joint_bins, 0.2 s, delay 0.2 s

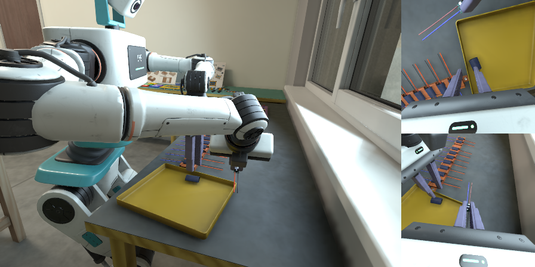R joints 80 72 -89 104 -57 56 -63, 456 -211 96, 12 69 -72, 99 -17 0, 10. L joints 87 -8 -95 88 -92 86 68, 336 -121 47, -1 1 -100, -49 -87 -1, 36. Torso joints 281. Base. Camera 349 -743 378, 1 94 -34, 100 1 3

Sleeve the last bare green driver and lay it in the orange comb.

128 128 128 128 128 128 128 15 127 125 128 124 128 128 137 72 128 128 128 128
